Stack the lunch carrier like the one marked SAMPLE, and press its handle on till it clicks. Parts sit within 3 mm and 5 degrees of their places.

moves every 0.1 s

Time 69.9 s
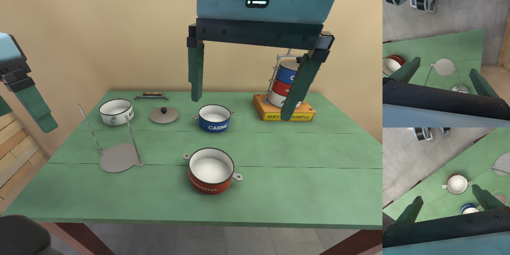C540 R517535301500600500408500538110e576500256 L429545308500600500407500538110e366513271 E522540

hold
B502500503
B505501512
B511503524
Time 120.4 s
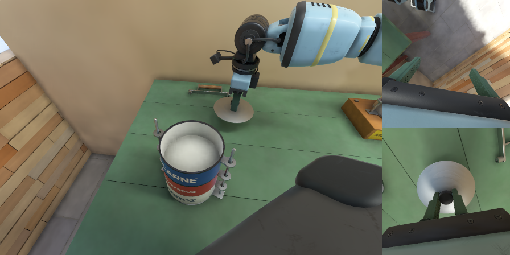C547 R536591356501600501527499596027e603531319 L395542225500600500413500451110e384510152 E471547

R485457477499474500500
R483458474499474500500
R482461472500474500500
R480464469500473500500
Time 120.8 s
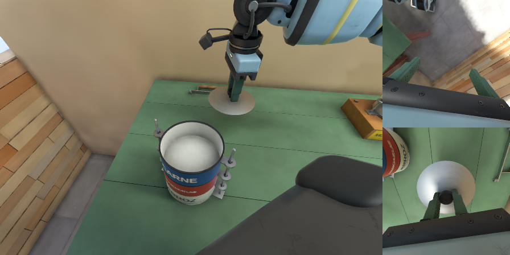C547 R528574345500600501489499599027e600524319 L394543225500600500413500451110e384510152 E471547

R479466467500473500500e487480500
R477469465500474500500
R476472463500474500500
R475477462499474500500
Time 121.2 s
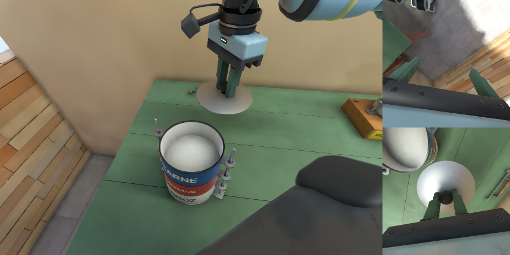C547 R519560330500600501451499587027e594516320 L395543225500600500413500451110e384510152 E471547

R475480460499474500500
R474485458500474500500
R474490459500475500500e472485502
R475496462500478500500e472486501
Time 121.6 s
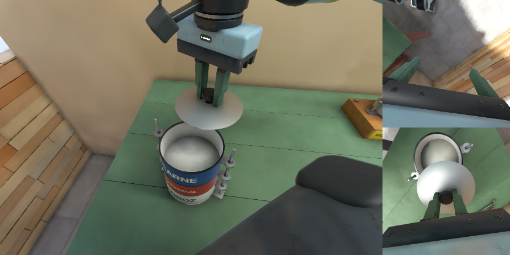C547 R507553313500600501421499562027e583510321 L395543225500600500413500451110e384510152 E471547

R479500468500483500500e475490501
R486504478499490500500e482498503
R493506488e490504504
R497505495e495505503
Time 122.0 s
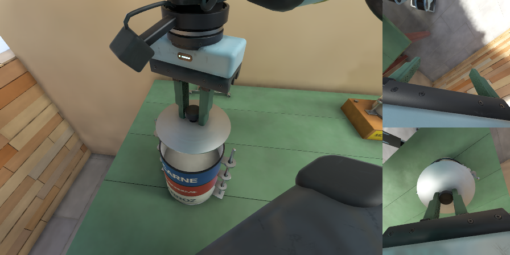C547 R501555303500600501412500548027e575508322 L394543225500600500413500451110e384510152 E471547

hold
hold
hold
R500504501
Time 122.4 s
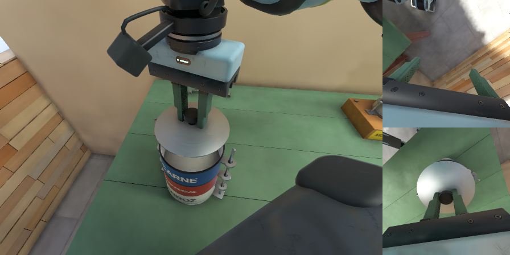C547 R500555302500600500412500548027e574509322 L395543225500600500413500451110e384510152 E471547

R500511501
R500519500
R500524500
R499521500
